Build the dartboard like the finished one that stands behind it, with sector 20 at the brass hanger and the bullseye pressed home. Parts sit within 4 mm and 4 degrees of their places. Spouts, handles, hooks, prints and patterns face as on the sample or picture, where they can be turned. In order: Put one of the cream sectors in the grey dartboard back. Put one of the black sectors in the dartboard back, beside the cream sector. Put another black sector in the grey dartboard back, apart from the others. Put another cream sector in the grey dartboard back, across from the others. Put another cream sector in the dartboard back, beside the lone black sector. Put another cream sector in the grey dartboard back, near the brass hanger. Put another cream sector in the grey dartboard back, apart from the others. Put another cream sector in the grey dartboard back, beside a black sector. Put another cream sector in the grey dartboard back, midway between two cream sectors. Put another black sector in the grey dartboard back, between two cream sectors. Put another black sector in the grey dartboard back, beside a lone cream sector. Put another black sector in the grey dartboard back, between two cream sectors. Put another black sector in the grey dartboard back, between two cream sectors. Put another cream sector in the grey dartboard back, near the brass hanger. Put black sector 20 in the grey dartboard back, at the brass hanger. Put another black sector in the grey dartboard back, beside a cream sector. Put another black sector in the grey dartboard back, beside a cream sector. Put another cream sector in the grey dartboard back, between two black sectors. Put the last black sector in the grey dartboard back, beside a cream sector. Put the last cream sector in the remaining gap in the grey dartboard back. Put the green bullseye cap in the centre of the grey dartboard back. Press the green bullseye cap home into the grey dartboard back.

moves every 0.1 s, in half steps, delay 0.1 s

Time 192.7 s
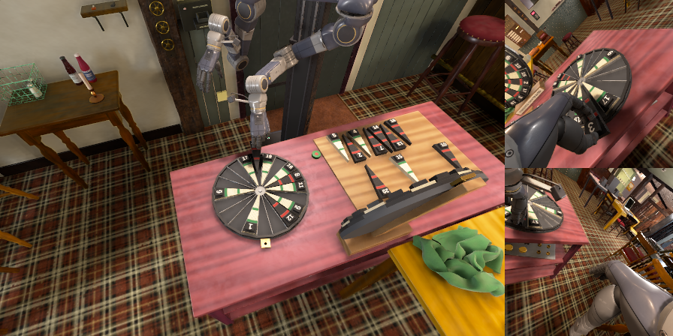C554 R456674494500600500449500414096t515488623i521606624m504606625r487607622l472604602e481686559 L501701426499600505493495600021t514472624i524437626m506436625r490457556l478458551e539661517

L503518494
L505516487500500500500
L504512481
L503508473
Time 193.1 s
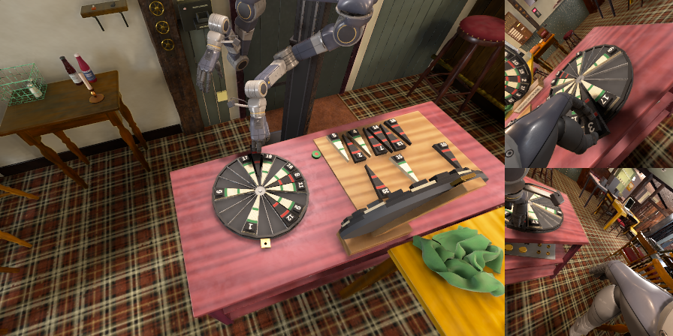C554 R456674494500600500449500414096t515488623i521606624m504606625r487607622l472604602e481686559 L501706423499600505491495599021t514472624i524437626m506436625r490457556l478458551e539662515

L504504469
L504500469
L505498473i498515495e484490480
L504498479
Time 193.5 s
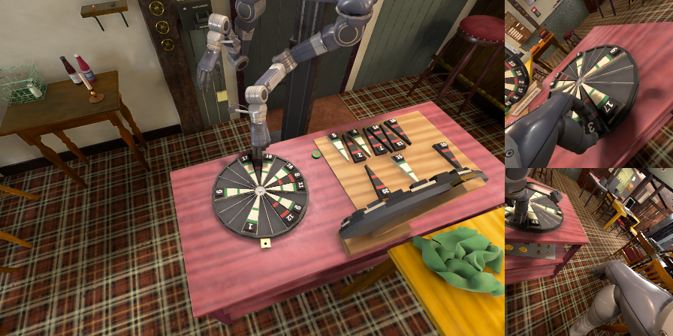C554 R456674494500600500449500414096t515488623i521606624m504606625r487607622l472604602e481686559 L502707417499600505491495599021t514472624i524437626m506436625r490457556l478458551e536661510

L504500485498500500500
L503502494496500500500
L502506500494500501500
L502508504494500499500
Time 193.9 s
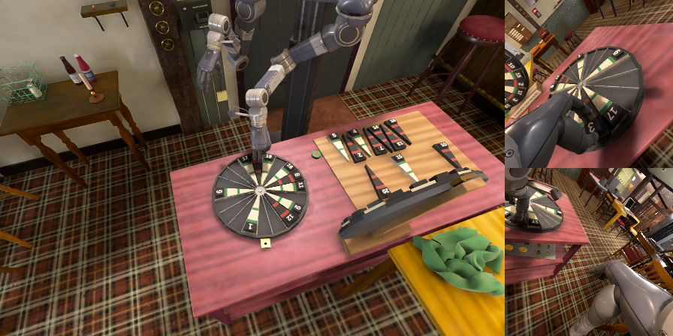C554 R456674494500600500449500414096t515488623i521606624m504606625r487607622l472604602e481686559 L502707414499600503491497600021t515472624i524437626m506436625r490457556l478458551e536662509

L502508504494500499500
L500506504494500501500
L502504504
hold
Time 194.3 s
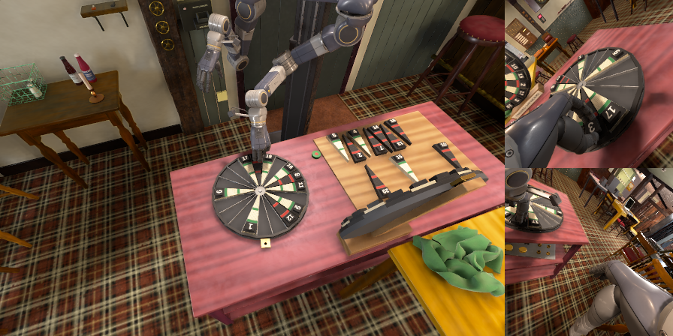C554 R456674494500600500449500414096t515488623i521606624m504606625r487607622l472604602e481686559 L502709414500600499491501600021t515472624i524437626m506436625r490457556l478458551e538664510

hold
Lt503482495i498512496m500506498
L502498500t501494499i499504499m500502499
L502496500t500501500i500499500m500499500
L502496502t500502500i500498500m500498500
L502492502t500503500i500497500m500497500
